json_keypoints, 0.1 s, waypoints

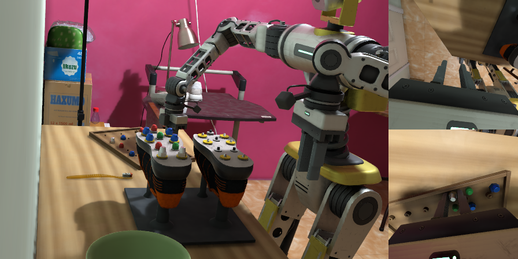R 273 -461 802, 0 0 -100, -20 98 0, 22. L 330 359 1047, 0 0 -100, -14 -99 0, 30. Base. Camera 892 1043 1350, -41 -87 -28, -91 39 12
{"right": {"points": [272.4, -461.0, 921.8, 277.1, -481.3, 801.8, 268.7, -440.0, 801.9]}, "left": {"points": [329.9, 359.2, 1167.0, 326.5, 333.8, 1047.1, 333.6, 383.8, 1047.0]}, "base": [0.0, 0.0, 0.000]}

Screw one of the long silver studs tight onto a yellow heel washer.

{"right": {"points": [272.4, -460.0, 921.7, 276.6, -478.8, 801.8, 269.3, -442.5, 801.6]}, "left": {"points": [329.8, 359.6, 1167.2, 326.4, 334.3, 1047.3, 333.5, 384.2, 1047.1]}, "base": [0.3, 0.0, 0.000]}
